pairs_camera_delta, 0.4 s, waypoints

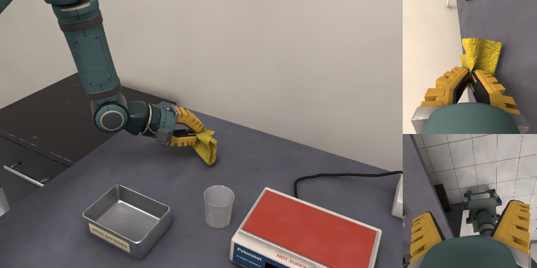R -20 241 133, -2 83 56, -50 47 -73, 87. L -17 -7 846, 85 20 48, -40 84 36, 1. Camera 537, 2 -83 -56

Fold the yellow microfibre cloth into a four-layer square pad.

R: position x=+0 y=+0 z=+0 | L: position x=+1 y=-1 z=+0 rotation rx=+1.2 ry=+2.1 rz=-0.5
